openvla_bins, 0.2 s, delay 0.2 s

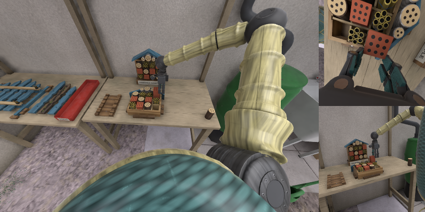R 19 -137 877, 1 65 76, 7 -76 64, 51. Head -26 49. Camera 735, 0 -65 -76

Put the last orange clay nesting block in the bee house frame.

128 135 137 128 128 128 99 128 128
